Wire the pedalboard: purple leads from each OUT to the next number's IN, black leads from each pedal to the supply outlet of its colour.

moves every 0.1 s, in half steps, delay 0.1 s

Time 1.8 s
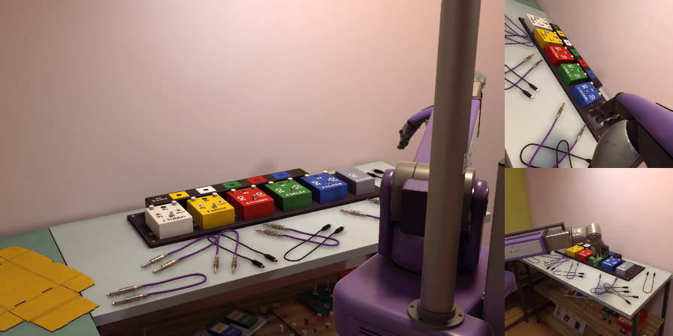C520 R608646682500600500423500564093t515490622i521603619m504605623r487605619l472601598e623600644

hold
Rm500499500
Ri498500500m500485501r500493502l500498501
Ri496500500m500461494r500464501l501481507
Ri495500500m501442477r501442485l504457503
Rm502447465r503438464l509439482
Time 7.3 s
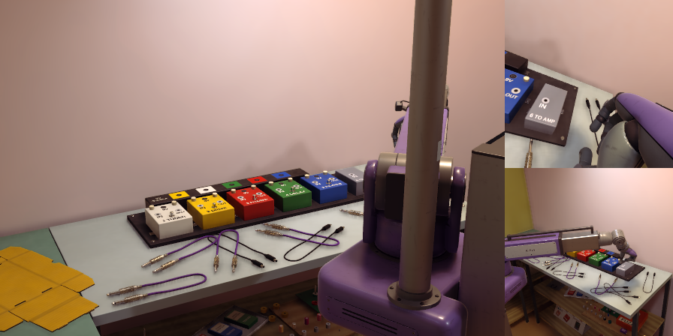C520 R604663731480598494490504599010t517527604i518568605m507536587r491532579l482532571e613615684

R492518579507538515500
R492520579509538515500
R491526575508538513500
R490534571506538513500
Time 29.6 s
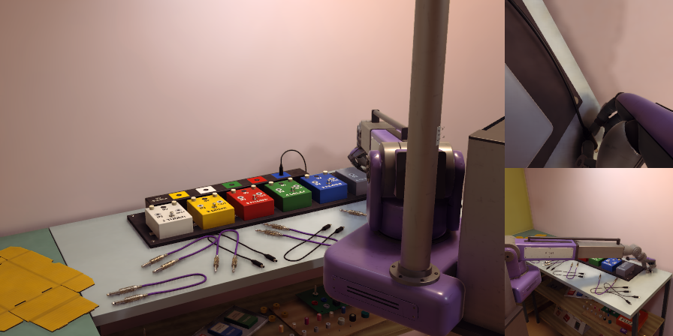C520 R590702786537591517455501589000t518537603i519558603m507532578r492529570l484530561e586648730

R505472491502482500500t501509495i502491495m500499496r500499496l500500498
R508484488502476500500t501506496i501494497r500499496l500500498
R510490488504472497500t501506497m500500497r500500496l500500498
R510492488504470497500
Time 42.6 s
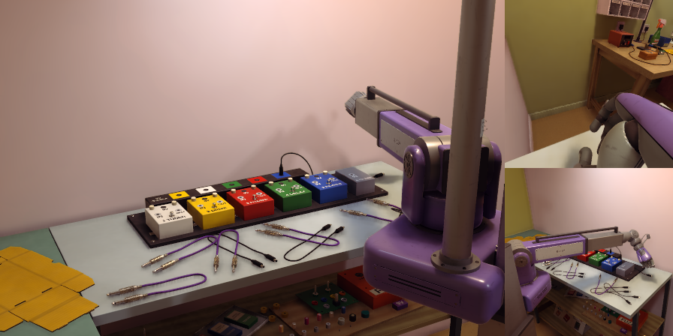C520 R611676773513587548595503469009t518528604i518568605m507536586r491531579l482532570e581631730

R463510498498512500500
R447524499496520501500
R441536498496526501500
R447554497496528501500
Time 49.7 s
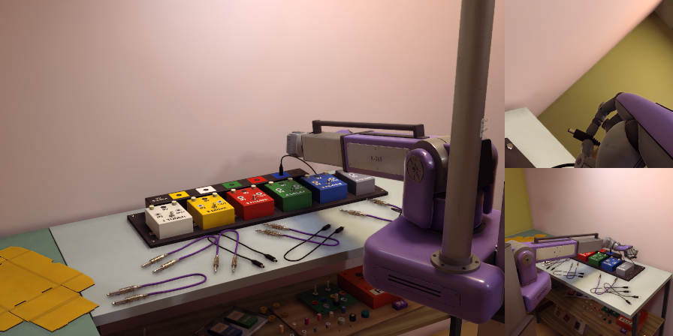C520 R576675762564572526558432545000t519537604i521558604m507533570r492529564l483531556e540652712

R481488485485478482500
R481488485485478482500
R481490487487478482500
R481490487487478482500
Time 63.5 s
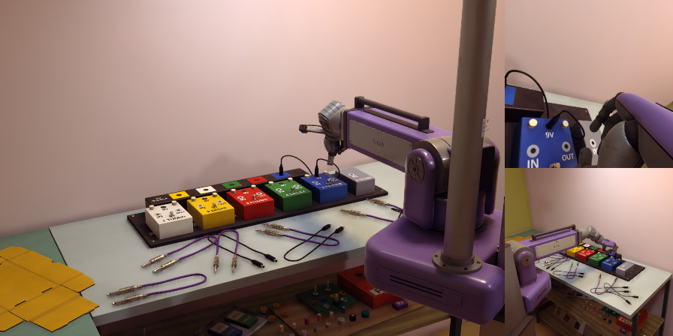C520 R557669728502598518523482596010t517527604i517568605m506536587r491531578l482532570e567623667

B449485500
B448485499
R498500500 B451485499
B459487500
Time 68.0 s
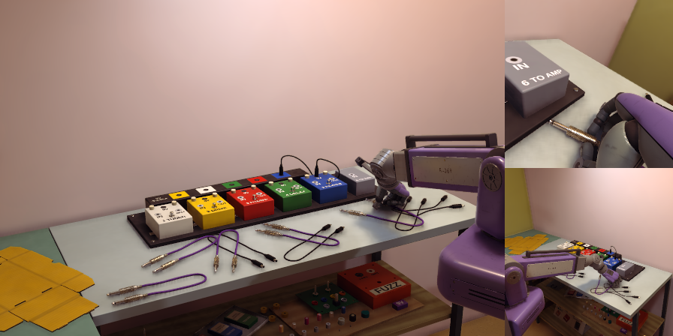C520 R592703716476594523573502569000t518534603i519558604m506536587r491531578l482532570e595649661

Rt500503499i501497498m500499496r500499496l501499497
Rt500503498m500498496l502499496
Rt500504499i501496498m500498496r500499496
Ri500496498m500498496r500499496l502500496
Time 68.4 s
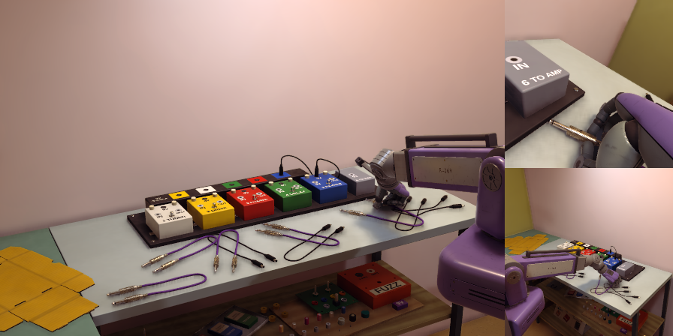C520 R592703716476594523573502569000t518535603i520558603m506535584r491531576l482531568e595649661

Rm500498496r500499496l501499496
Rt499502499m500499496r500499496
Rm500499496r500499496l501500497
Rt499503498i501494497m500499496r500499496
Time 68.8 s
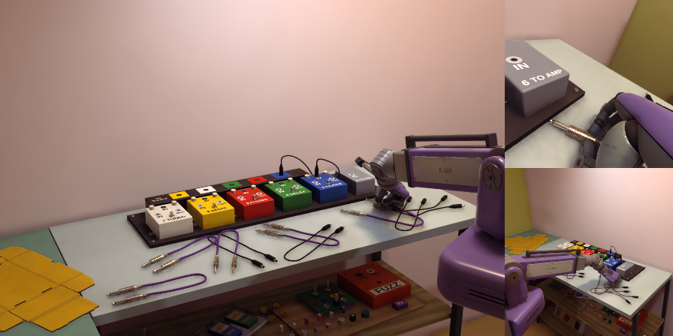C520 R592703716476594523573502569000t518536603i519558603m506533579r492529572l483530562e595649661

R502496502t500509495i502489493m500500497r500500496l500501499
R502490502t501515491i504484489m500500497r500500496l500500499
R500482500t501513492i502485490m500500497r500500496l500500498
R500478498t501509495i499490494m500500496r500500496l501500497
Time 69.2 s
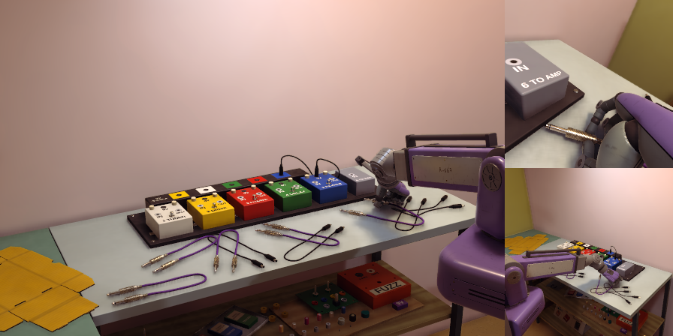C520 R592701717476594523573502569000t517537603i520557603m507532574r492529568l483531559e595648661

R502468498t501506497i500493496r500500496
R502458500500498498500m500500497r500500496
R498446502501494492500i502492495
R495438507503488483500t501506495
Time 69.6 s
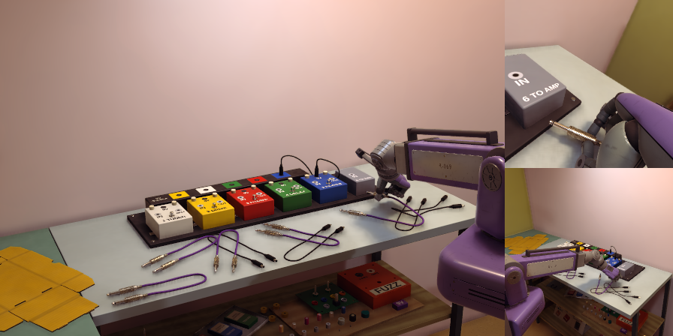C520 R592694717478595523571500570000t518536604i519558604m507532571r492529564l483531557e595642661

R494438509502484479500
R492442512502482477500
R490450512502482477500t501508495i501490494l500500501
R490460510502482477500t501510494i501489493
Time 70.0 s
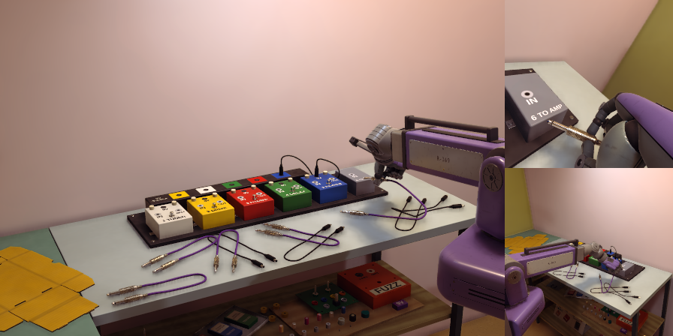C520 R591683719488597522563490577000t518536604i520558604m507532570r492529564l483531556e593635661

R490468512502482477500t501511493i502487492
R490472512502480477500t501513491i502486490
R490474512504480477500t502515490i501485489
R492476510504482477500i503484489
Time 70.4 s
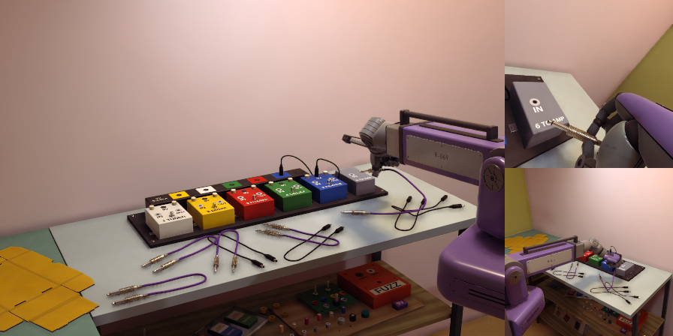C520 R589677721501597523550480584000t518537604i519557604m507532570r492529564l483531557e589631662

R492478510502482477500
R492478510502482477500
R492480510502482477500
R492482510502482477500t502511493i503488492m500500499l501500500
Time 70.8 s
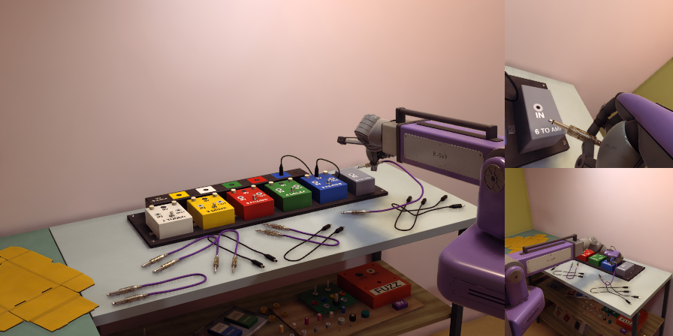C520 R587672723515595526533471590000t518537604i519557604m507532570r492529564l483531557e585630662

R492482510502482477500t501506496i501492496
R492482510502482477500i502493496
R492482510502480477500
R492482512502480477500i502492495
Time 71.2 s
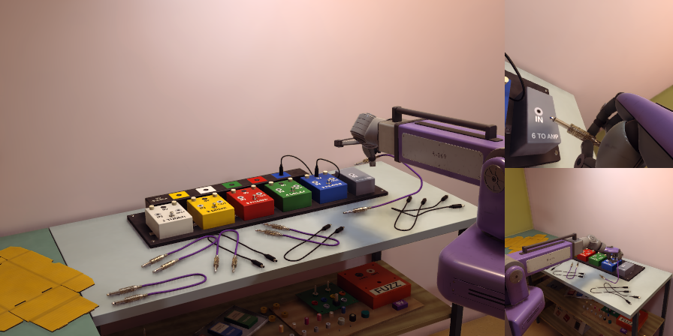C520 R586669725526592529518466592000t519537604i519558604m507532570r492529564l483531556e584629662

R492482512504482477500
R492484510504482477500
R492484510502482477500
R492484510502482477500
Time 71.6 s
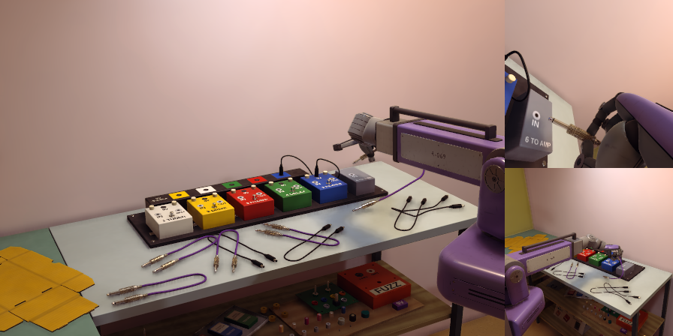C520 R585665728536586535500463593000t519537604i520558604m507532570r492529564l483531556e582629662

R492484510502482477500
R492486510502482479500
R492486510502482479500
R492486512502480477500
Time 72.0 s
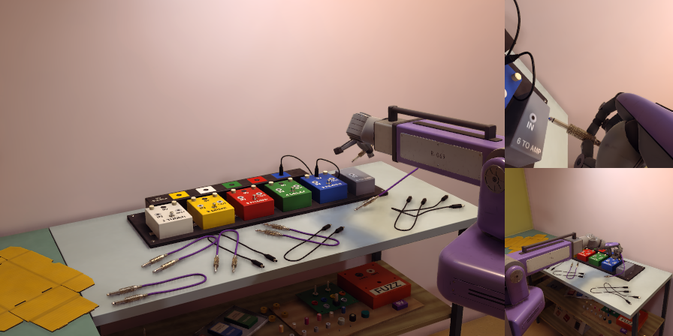C520 R583662731545579542480463591000t519537604i520558604m507532570r492529564l483531556e581629663

R492488512502480477500
R492488512502482477500
R492488510504482477500
R492490512504482477500
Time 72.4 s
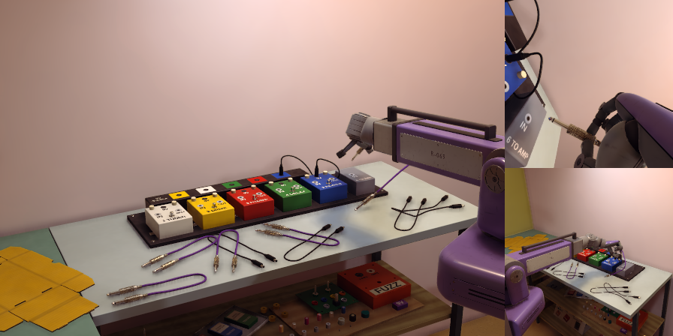C520 R581660733551571548465466587000t519537604i520558604m507532570r492529564l483531556e581629663

R492492512502482477500
R492494514502482477500
R490496514502480477500
R490498514502480477500
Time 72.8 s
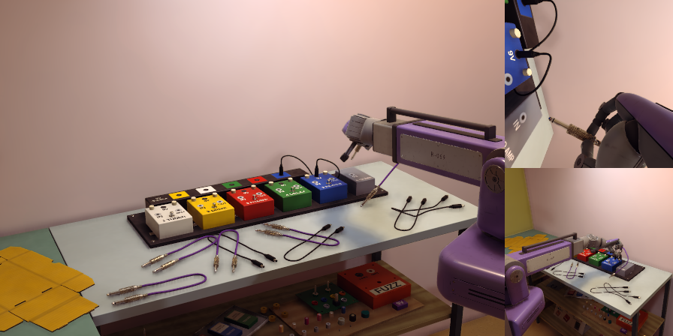C520 R580658736555562556449472581000t519537604i520558604m507532570r492529564l483531556e581630664

R490502514502482477500
R491506516502482477500
R491510516502482477500
R491514516502482477500
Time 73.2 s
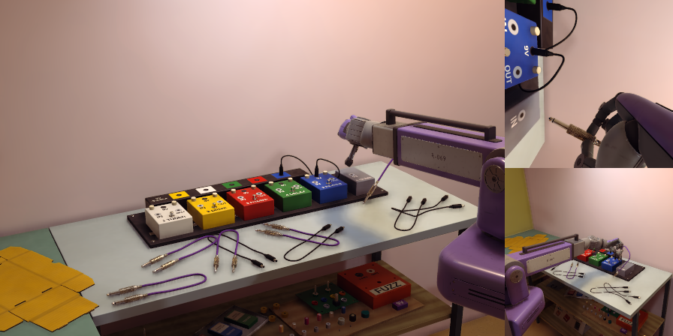C520 R577659739557552564435480573000t519537604i520558604m507532570r492529564l483531556e581632665

R491520516502482477500
R491524516502480477500
R492526514502480479500
R492524514502482479500
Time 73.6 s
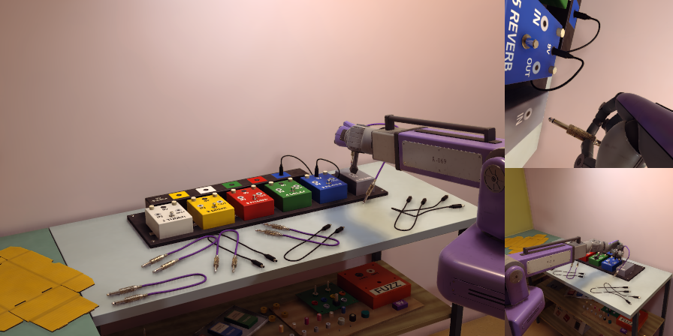C520 R575663743555541573423491564000t519537604i520558604m507532570r492529564l483531556e581636668

R494522511501486482500
R494518509501488486500
hold
hold
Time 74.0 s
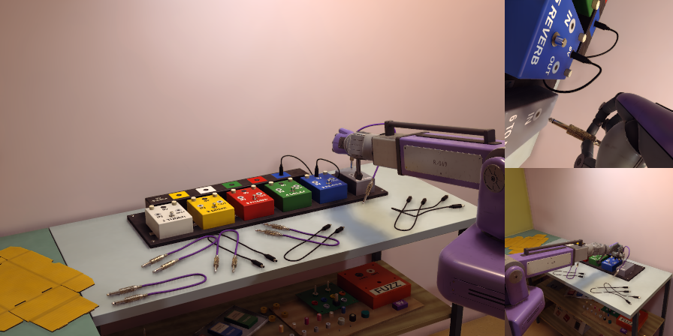C520 R573667746552534578417499556000t519537604i520558604m507532570r492529564l483531556e582642670

hold
R505504505494500503500
R508510511489500506500
R508514513487500508500
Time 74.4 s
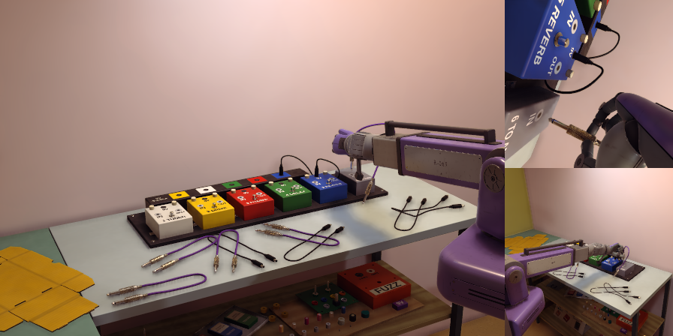C520 R574668747551538577417500556000t519537604i520558604m507532570r492529564l483531556e583641672

R508514511487500508500
R505516505
R500518500496500503500
R497520492
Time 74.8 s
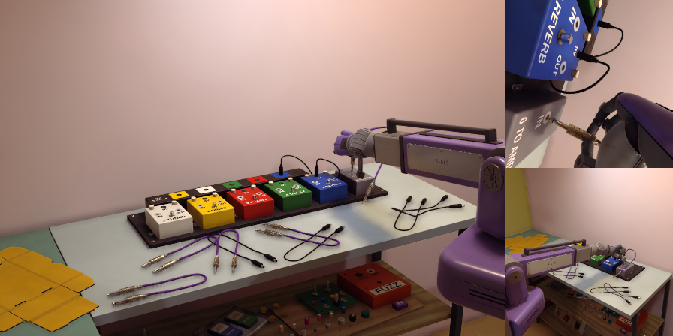C520 R575672748550544575417500556000t519537604i520558604m507532570r492529564l483531556e584642674

R494520489
R496514491
Ri501490494
Rt501508495i502489492
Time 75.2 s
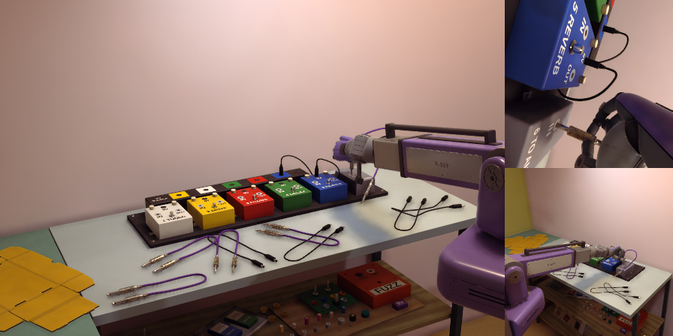C520 R574675747550544575417500556000t518537603i520558604m507532570r492529564l483531556e583644673

Rt501510494i502487491
Rt501512493i503486490
R500504500t502517489i504482486m500500501l500500501
R500510500t503519487i505480484
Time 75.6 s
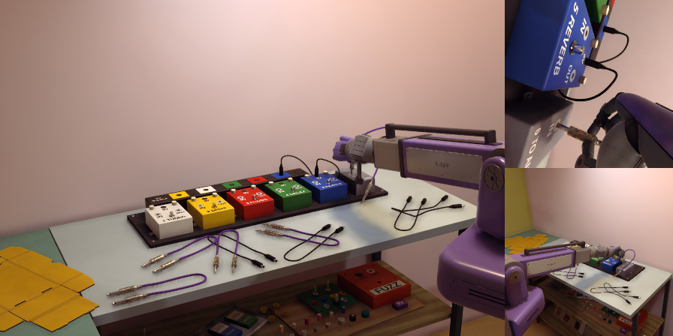C520 R574675747550544575417500556000t518537603i519558604m507532569r492529564l483531556e583644673

R502514500t503520487
R502516500t503520486
R502518500
R502520502
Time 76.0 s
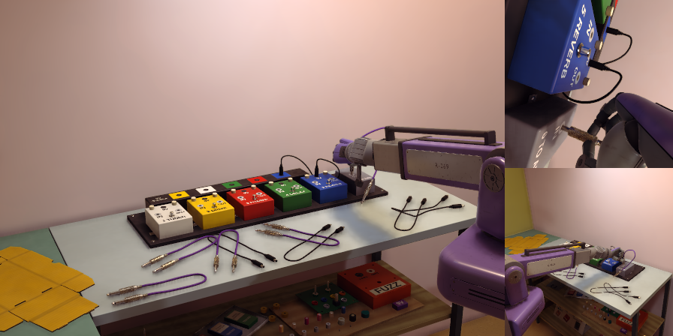C520 R574677746550544575417499556000t517537603i519557603m507532570r492529564l483531556e583646673

R502524502
R502524502
R502518502
R502512502
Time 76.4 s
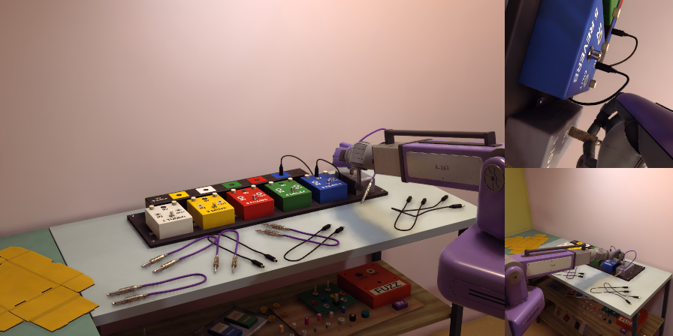C520 R574680746550544575417499556000t516537603i519557603m507532570r492529564l483531556e583649673

hold
hold
R502504502t504518489i504482486m500500501r499500500l501500502
R502498502t503508495i502492495m500500505r499501505l501499505
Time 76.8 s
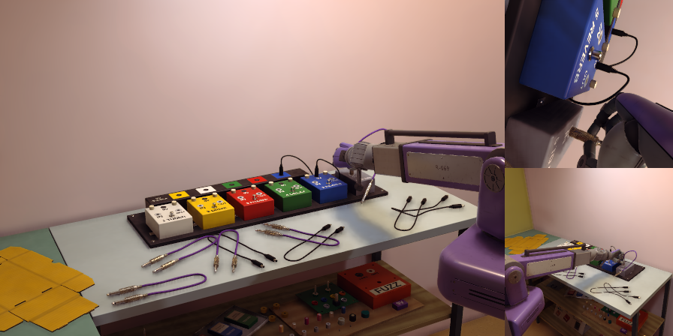C520 R574680746549544575417499556000t516537603i519557603m507532570r492529564l483531556e583649673

R502498502t501496500i499505500m500502509r499502512l500501511
R502498502t500491501i498510502m500504514l500501509
Rt499490501i498511502m500504512l500501506
R500496500t500492502i498508502m500501506r500501503
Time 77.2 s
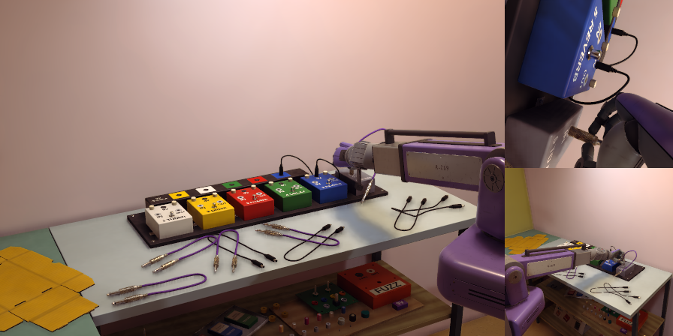C520 R574680747550544574417500556003t517532604i518564604m507534581r491530575l482531566e583648673

Rt501497500i500502500m499501503r500501503l500501502
R499494496m499501502l500501502
R491486485t500501499l500501504
R483474471
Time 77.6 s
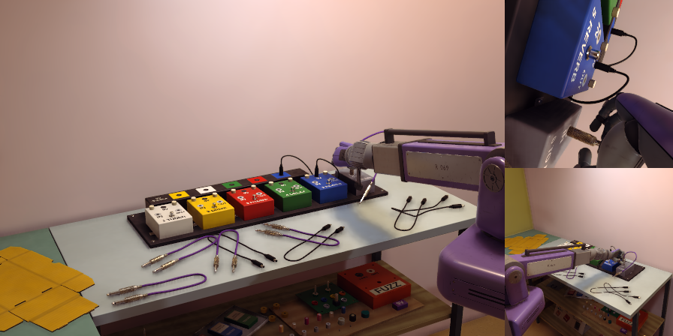C520 R573679746550544575417500556011t518527604i518568605m506536587r491531578l482532569e583647672

R483458460496498503500
R491450459489496506500
R509454468480492512500
R523466480472488515500
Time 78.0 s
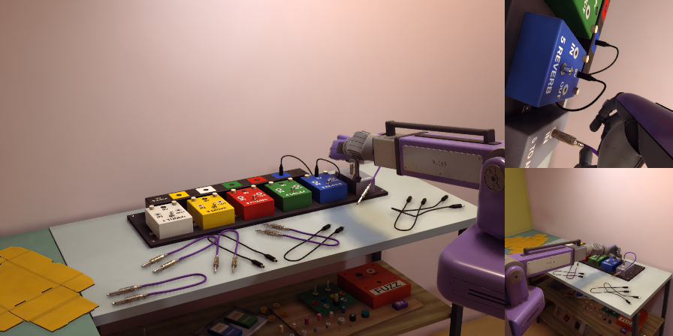C520 R571670738546551572415501553010t517528604i518568605m506536587r491532579l482532570e584637667

R530480487471484519500
R528492489471480519500
R527502489473476521500
R523506490473474521500
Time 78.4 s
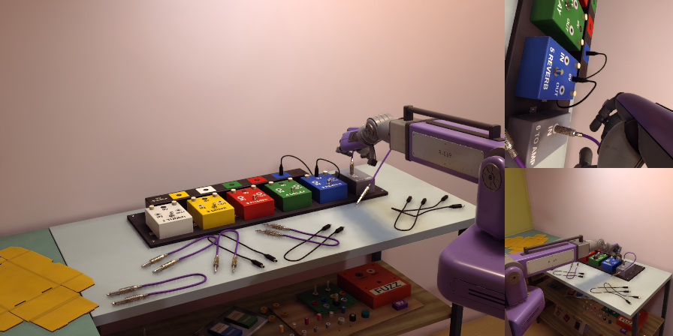C520 R576669735529570565409499542010t517528604i518568605m506536587r491532579l482532570e596629670

R521510490478474522500
R521512492480472524500
R521514494482472526500
R519516495484472527500
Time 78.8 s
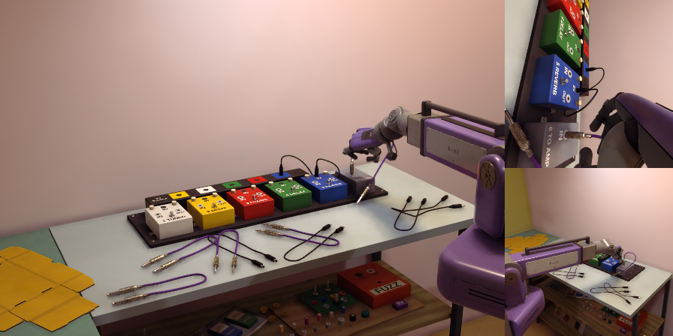C520 R579671734509580559404491527010t517528604i518568605m506536587r491532579l482532570e606629674

R517518495486472527500
R519520495489472528500
R519522495493474530500
R517524495495476531500
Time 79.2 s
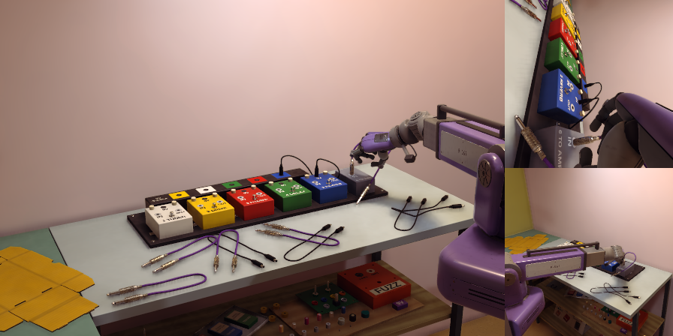C520 R582675732483584551404474510010t517528604i518568605m506536587r491532579l482532570e619634682

R517524495498476533500
R517526495500478535500
R515528495504480534500
R515530495506482533500
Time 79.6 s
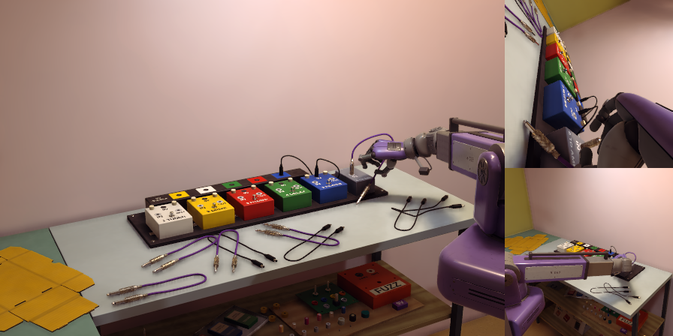C520 R584681731453576546413450494010t517528604i518568605m506536587r491532579l482532570e633649689

R513528496505486530500
R509524496504490522500
R505512495502494512500
R502504498
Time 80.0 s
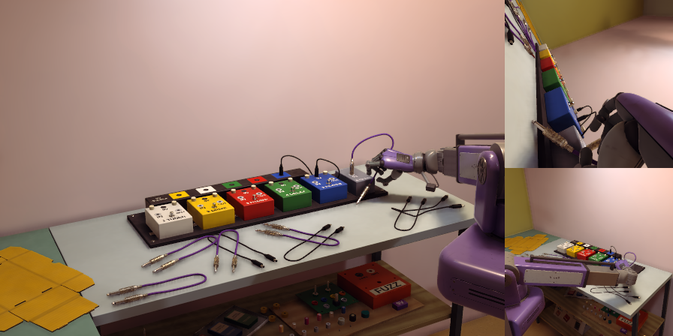C520 R586685730439566544423438486010t517528604i518568605m506536587r491532579l482532570e637659691

hold
hold
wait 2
R495506497497506505500
R489514494494514511500
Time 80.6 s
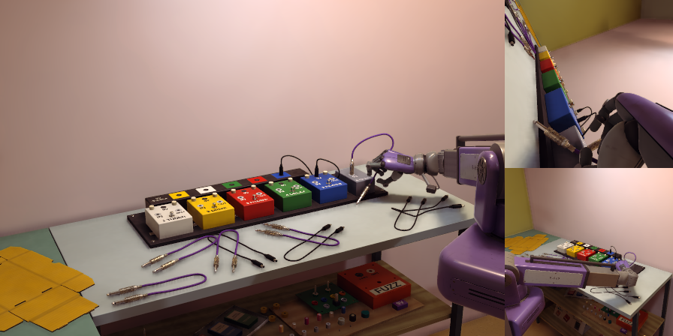C520 R586685730438565544423437486010t517528604i518568605m506536587r491532579l482532570e638661691

R484522493493518516500
R482524493493518516500
R483528495494516511500
R486530499497512507500
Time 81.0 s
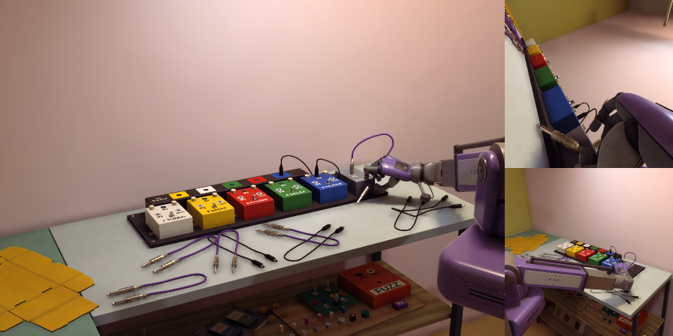C520 R583689729437562547428430496010t517528604i518568605m506536587r491532579l482532570e635667687

R490530502
R494526503
R496516503
R498508500500500500500
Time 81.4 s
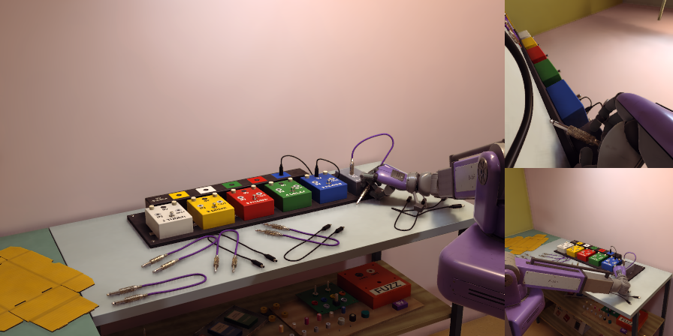C520 R581695730438561550430428501008t516530603i518568605m506536587r491532579l482532570e633673685

Rt502497501
Rt503496501
Rt503495502
R498510502t504494502
R498522502
R498532502t504493502
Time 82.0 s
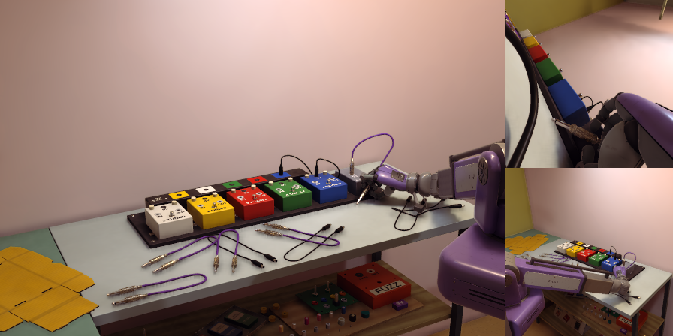C520 R581695729439561550430429501006t516532603i518568605m506536587r491532579l482532570e633673685

R497542505t505490503
R493542507t504494503
R491538508t504494504
R491534508499498506500t504489505
